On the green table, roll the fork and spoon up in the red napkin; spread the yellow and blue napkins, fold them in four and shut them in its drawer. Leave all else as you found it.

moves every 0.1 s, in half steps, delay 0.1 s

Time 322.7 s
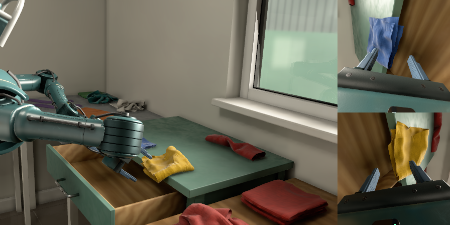C514 R483616519563565543554424536076e477560429 L449616569563564543447576464075e376563609

L501500503
hold
hold
R509510504502498496524 L504512502506500492521
R516520508503498493500 L509524504512500484500
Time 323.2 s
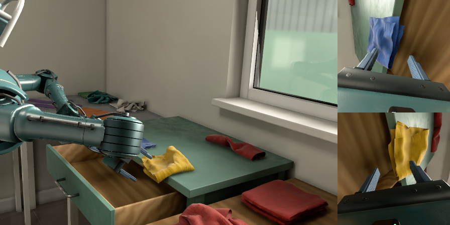C514 R483616519563564543554423536076e477561429 L449616570564564543447577464077e376564609

R520522509504500491500 L511526505514500480500
R519516511506500492500e501508512 L512516508513502482500
R522508515 L512508508508502488500
R522502515 L515504511
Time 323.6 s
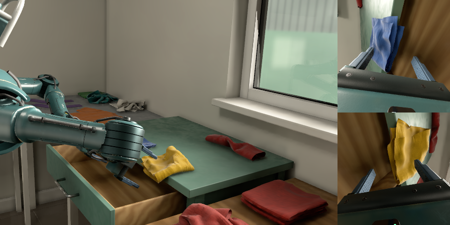C514 R487620521567559545549419533100e477563431 L452620571571551548457586472096e377569607

R524500515 L516500512
R524500515 L520500514
R524500515 L524500515e505490498
R526500516 L526500516
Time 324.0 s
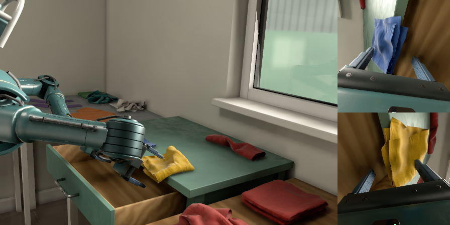C514 R492620524567559545549419533100e478563432 L455620573572550548458587472096e377569607

R527500517 L527500519
R527500519 L530500521
R528500520 L534500522
R527500519 L532498521
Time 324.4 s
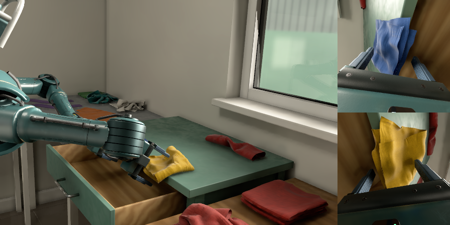C514 R497620528567559545549419533100e478562434 L461621577572550548458586472096e378567607

R516500512 L519498516
hold
R501500498 L500500500
hold
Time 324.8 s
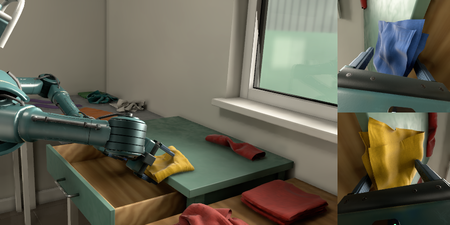C514 R501620531567559545549419533100e478562436 L465620580572550548458586472096e378567607

hold
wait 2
L499502497
hold
hold
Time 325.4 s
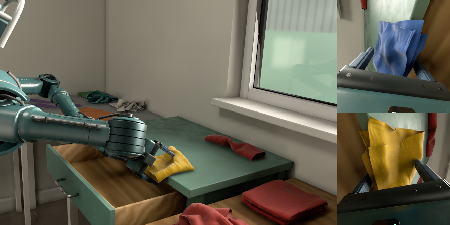C514 R501620530567559545549419533100e478562436 L465620580572550548458587472096e378567607

hold
R498494499500500500494 L500492500500500500497
R498490499500500500488 L500484500
R496484498 L498478499500500500492
R496484498500500500488 L496480498500500500485
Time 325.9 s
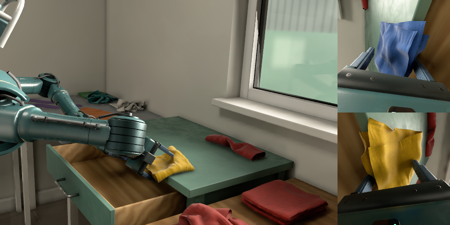C514 R500618530567559545549419533088e478562435 L465618580572550548458586472088e378566607

R495484497 L496484498
R496480498501500498486 L496482498501498498486
R495476497 L495478497e502482501
R495466497503500495483e500484496 L495468496503500495482e503482499
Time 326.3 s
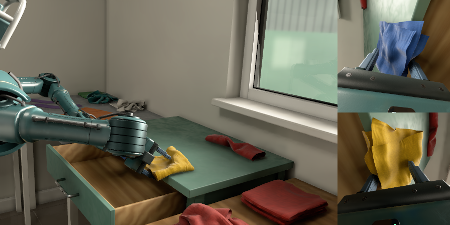C514 R499619530566561545551421534069e478562435 L464619579571552548457585471068e378565607

R493464497503500495500e501478498 L494464495504500495500
R495456497503500493481e500480496 L495456496505500494481
R493452497 L494454495
R493446497505500489481 L494448495507500490490
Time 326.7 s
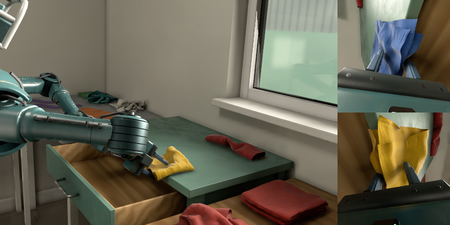C514 R498621529564563544552422535046e478561435 L463621579570555547455584469047e378566607

R493446497505500489500 L494446495507500490490
R496442498506500487490 L494448495509500491490
R495446497505500489490 L494448495510498489490
R493448497505500489490 L494448495510498489490
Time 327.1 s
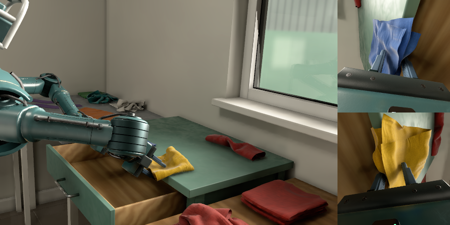C514 R497622528564563544552422535038e478561434 L462622578569555546454584469037e378566607

R491450496 L494450495510500489490
R489454495 L492454494507500490490
R494474495503500495490 L493458492507500490490
R494514495498500499471 L495496497504498500473
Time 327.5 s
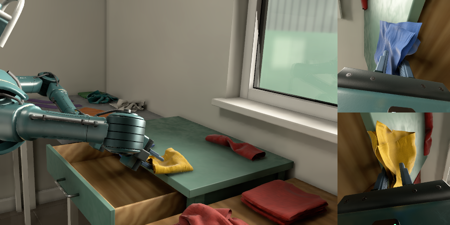C514 R495615527567558546548419532021e478560433 L461615577572550548459587471026e377564608

R499516497
L496504498502500501500
hold
R500502500 L500502500
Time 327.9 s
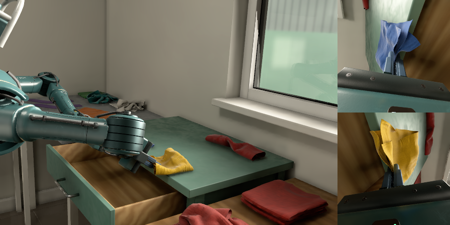C514 R495617527567558545548419533003e478561433 L461617577572550549459587472003e378565607

hold
hold
R500500500499500502500 L498486499496500505500
L496470498490500511500
R500500500 L494460499490500513500
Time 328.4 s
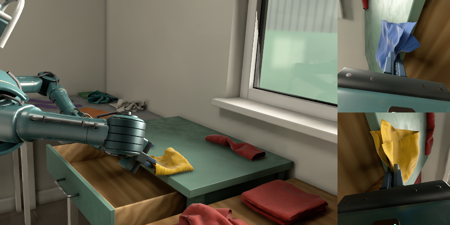C514 R495617527567559545549419533003e478561433 L460615577570554547456584470003e377563608

L492462498491500514500
L492464498491500514500
L490464498490500513500
L487464499486498516500
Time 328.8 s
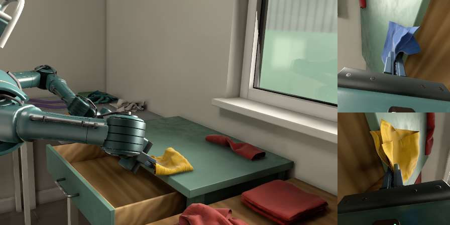C514 R495617527567559545549419533003e478561433 L459608577565562544449578465003e376559609

L486462498483496518500e489462504
L481460498482494520500
L478460496482494520500
L477464498480494519500
